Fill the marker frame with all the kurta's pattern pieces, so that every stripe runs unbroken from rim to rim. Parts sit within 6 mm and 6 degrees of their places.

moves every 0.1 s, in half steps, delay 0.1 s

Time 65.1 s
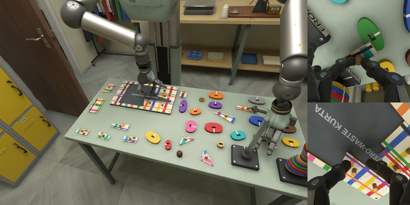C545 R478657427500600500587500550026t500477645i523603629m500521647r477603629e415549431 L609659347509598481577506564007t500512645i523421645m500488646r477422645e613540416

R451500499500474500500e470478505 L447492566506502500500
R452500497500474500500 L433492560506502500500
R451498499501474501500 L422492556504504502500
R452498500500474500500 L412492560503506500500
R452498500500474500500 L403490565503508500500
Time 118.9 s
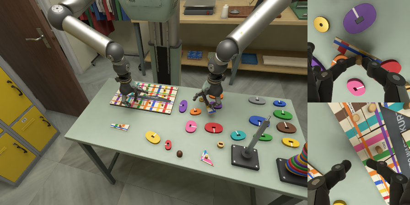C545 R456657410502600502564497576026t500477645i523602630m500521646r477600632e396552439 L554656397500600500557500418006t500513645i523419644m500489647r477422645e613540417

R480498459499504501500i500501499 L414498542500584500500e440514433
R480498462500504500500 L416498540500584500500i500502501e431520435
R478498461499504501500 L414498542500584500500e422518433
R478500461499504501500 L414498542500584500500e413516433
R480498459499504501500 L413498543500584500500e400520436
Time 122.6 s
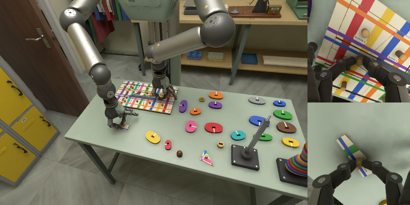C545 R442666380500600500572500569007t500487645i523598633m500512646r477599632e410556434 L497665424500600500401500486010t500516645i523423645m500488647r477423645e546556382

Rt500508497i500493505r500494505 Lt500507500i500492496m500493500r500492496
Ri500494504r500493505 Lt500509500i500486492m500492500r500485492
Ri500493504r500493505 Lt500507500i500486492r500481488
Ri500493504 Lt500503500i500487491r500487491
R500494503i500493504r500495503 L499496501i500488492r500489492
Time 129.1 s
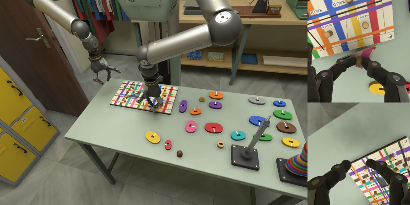C545 R412643445500600499566501576026t500477645i523602629m500521647r477602629e358535473 L485656403500600500583500445007t500513645i523416643m500489647r477413641e552556382

R404476527501500499500 L414496608500444500500e362496508
R409478525 L419496604501446501500e368498521
R415480522 L426500598501450501500e375496531
R428482519 L442506579501460501500e396496534
R445486517 L459514556501472501500e433512530
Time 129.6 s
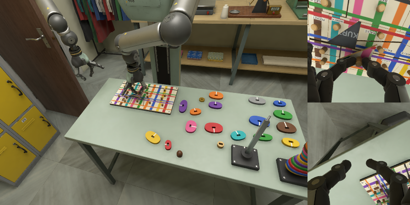C545 R386637451501600500566500576026t500477645i523602629m500521647r477602629e348530502 L462656431500600500599500490007t500513645i523416643m500489647r477413641e515554386

R465488509 L477524531501482501500e463520522
R484492503 L492530512e484520515
R496496501 L500520503e498518507
L503506500e501506501
R501498501 L504498502500500500500
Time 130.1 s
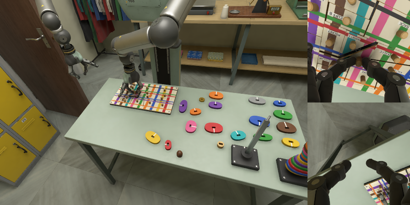C545 R379636453500600500565500576026t500477645i523602629m500521647r477602629e347530510 L457662437500600500600500501007t500513645i523416643m500489647r477413641e505558391

hold
hold
hold
R504498499
R507498499 L504500499
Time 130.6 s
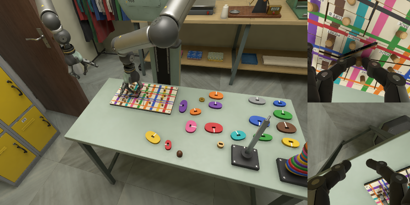C545 R379636453500600500566500576026t500477645i523602629m500521647r477602629e347530510 L458662437500600500600500501007t500513645i523416643m500489647r477413641e505558391

hold
hold
hold
L503502503500498500500
L504504502
L503508500
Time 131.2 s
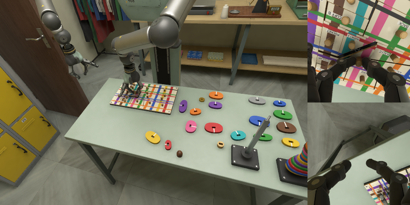C545 R379636453500600500566500576026t500477645i523602629m500521647r477602629e347530510 L458662437500600500600500501007t500513645i523416643m500489647r477413641e505558391

L503510500
L501508501
L501506501t500494498i500501500m500510496r500499499
L503504500t500498499m500504499r500499500
L503502500t500501500i500499500m500499500
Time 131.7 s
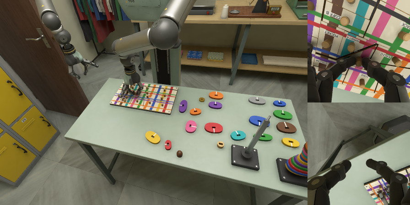C545 R379636453500600500566500576026t500477645i523602629m500521647r477602629e347530510 L458665437500600500600500502007t500513645i523417643m500489647r477413641e505560391

Lr500499499
Lt500501500m500499500
Lm500499500
Lt500503500i500501500m500497500
Lt500508500i500496497m500492500r500496498
Lt500510500i500488492m500492500r500490493
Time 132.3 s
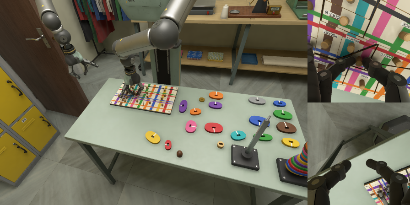C545 R379636453500600500566500576026t500477645i523602629m500521647r477602629e347530510 L458665437500600500600500502011t500516645i523416643m500486647r477413641e505560391

Lt500507500i500486491r500489492
Lt500503500i500488491
L503496500r500493494
L503482500t500499500i500495495
L506466498i500497497
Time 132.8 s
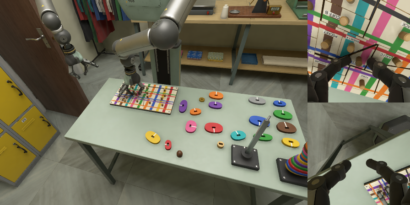C545 R379636453500600500566500576026t500477645i523602629m500521647r477602629e347530510 L458665437500600500600500502027t500524645i523401633m500479647r477401633e505560391

L521460487r500498498
Rt500499500m500502500 L540462475t500501500i500498498m500499500
Rt500495500m500505500 L565466458t500505500m500495500
R501496501t500492500m500508500 L587470444t500508500m500492500
Rt500489500m500510500 L597472435t500511500m500489500e610460467
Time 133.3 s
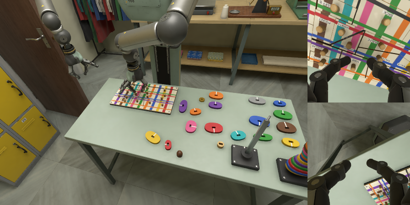C545 R379636453500600500566500576029t500476645i523602629m500523647r477602629e347530510 L466655431500600500600500502029t500524645i523398629m500477647r477398629e515553386

R501498501t500488500m500512500 L602472431t500512500m500489500e622458474
Rt500488500m500512500 L599472433t500512500m500488500e626458485
Rt500487500m500512500 L602472434t500512500m500488500
R500498503t500487500m500512500 L599470433t500513500m500488500
Rm500509500 L603470432
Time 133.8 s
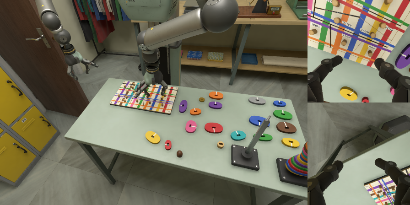C545 R379636453500600500566500576060t500461645i523602629m500539647r477602629e347530510 L492648413499600501600501502061t500539645i523398629m500461647r477398629e549542380

L602472434
R501498501 L602472434e618470545
R500498503 L597472435e608470549
L590474441e591480551
L575478449e568490544
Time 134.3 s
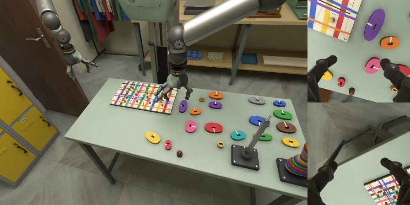C545 R379635454500600500566500576078t500452645i523602629m500547647r477602629e347530511 L519640395499600501600501502078t500549645i523398629m500453647r477398629e584534390

L559482461e546494534
L540486475
L521492487
L509496495
hold
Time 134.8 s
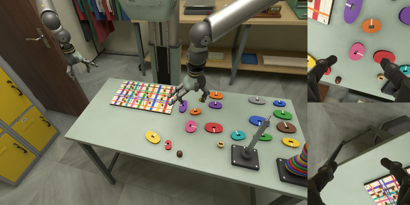C545 R379635454500600500566500576078t500451645i523602629m500547647r477602629e347530511 L533636385499600501600501502078t500549645i523398629m500453647r477398629e597532399

hold
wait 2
R500498503
R498500504 L500500503
hold
hold
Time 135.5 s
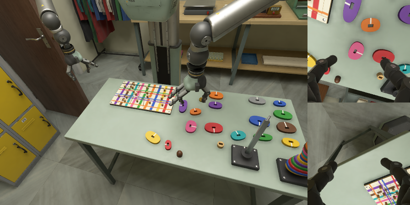C545 R378636454500600500565500576078t500451645i523602629m500547647r477602629e347530511 L533636385500600501600500502078t500549645i523398629m500453647r477398629e597532399

R501498501
hold
hold
hold
hold
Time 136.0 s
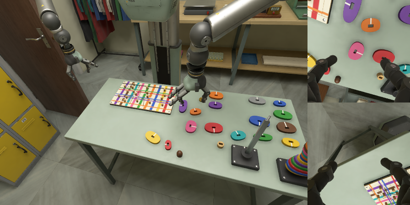C545 R378636454500600500566500576078t500451645i523602629m500547647r477602629e347530511 L533636385500600501600500502078t500549645i523398629m500453647r477398629e597532399

hold
hold
hold
hold
hold
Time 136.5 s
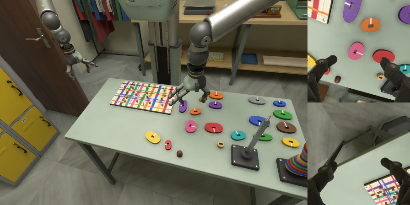C545 R378636454500600500566500576078t500451645i523602629m500547647r477602629e347530511 L533636385500600501600500502078t500549645i523398629m500453647r477398629e597532399

done
